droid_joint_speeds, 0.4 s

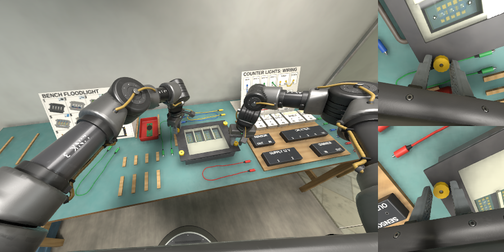R joints 88 34 -107 93 -72 -3 154, 537 -272 942, 1 0 -100, 9 100 0, 31. L joints 91 -14 -136 40 -57 34 -142, 644 38 942, 0 0 -100, -90 43 0, 31. Torso joints 837. Base. Camera 129 -4 1532, 67 -3 -74, -5 -100 0

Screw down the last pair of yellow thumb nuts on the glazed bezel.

[0.16, -0.04, -0.30, 0.03, 0.22, 0.12, -2.06, 0.71, -0.19, -0.07, 0.45, -0.53, -0.51, -0.25, 1.50, 0.71, -0.001, 0.000, 0.000, 0.000]
